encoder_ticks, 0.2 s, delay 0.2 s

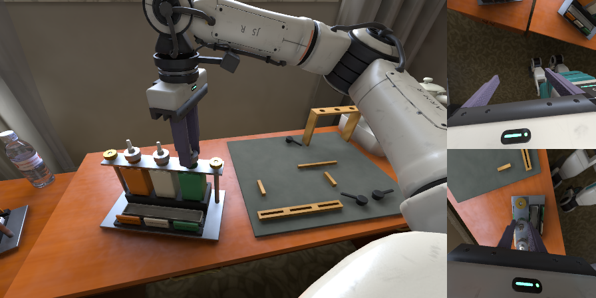R joints 108 38 -86 97 -75 103 -158, 453 -170 166, 1 0 -100, -63 78 -1, 33. L joints 6 138 33 99 -32 109 -147, 280 301 366, 0 0 -100, 0 -100 0, 128. Torso joints 209. Base. Head -34 37. Camera 142 -48 431, 66 -44 -61, -56 -83 0
3272,2480,1072,3151,1199,3217,252,33,2120,3614,2424,3180,1684,3290,372,128,209,0,0,2048,1661,2473

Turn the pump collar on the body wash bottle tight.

3296,2478,1038,3146,1214,3201,587,24,2120,3614,2424,3179,1684,3290,372,128,208,0,0,2048,1662,2473
